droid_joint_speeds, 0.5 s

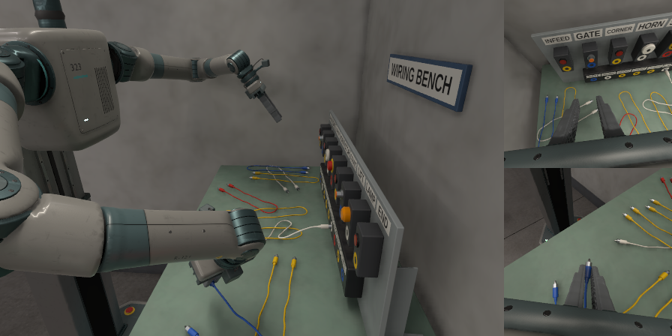R joints 67 52 -95 92 112 -71 -101, 483 -251 95, -39 44 -81, 75 66 0, 12. L joints 60 72 -57 124 58 -75 52, 611 406 322, 57 0 -82, 1 -100 1, 34. Torso joints 860. Base. Camera 667 -794 607, -13 91 -38, 99 12 -3

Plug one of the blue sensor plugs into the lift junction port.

[0.15, 0.25, 0.02, 0.37, -0.03, 0.35, 0.78, 1.00, 0.00, 0.00, 0.00, 0.00, 0.00, 0.00, 0.00, 0.73, -0.001, 0.000, 0.000, 0.000]
